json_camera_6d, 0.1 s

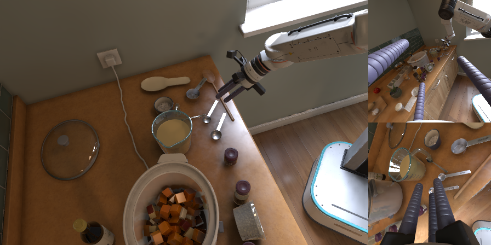R 132 -94 963, -62 48 62, -9 -83 56, 28. L 712 195 299, -80 -41 44, 59 -63 49, 116. Camera 923, -9 -55 -83
{"right": {"position": [0.132, -0.094, 0.963], "rotation": [-0.780, -0.290, -0.554, -0.088, -0.827, 0.555], "gripper": 0.028}, "left": {"position": [0.712, 0.195, 0.299], "rotation": [-0.078, -0.657, -0.750, 0.594, -0.635, 0.494], "gripper": 0.116}}

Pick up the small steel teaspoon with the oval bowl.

{"right": {"position": [0.119, -0.088, 0.981], "rotation": [-0.845, -0.195, -0.498, -0.133, -0.826, 0.548], "gripper": 0.028}, "left": {"position": [0.711, 0.194, 0.300], "rotation": [-0.079, -0.658, -0.749, 0.594, -0.634, 0.494], "gripper": 0.116}}
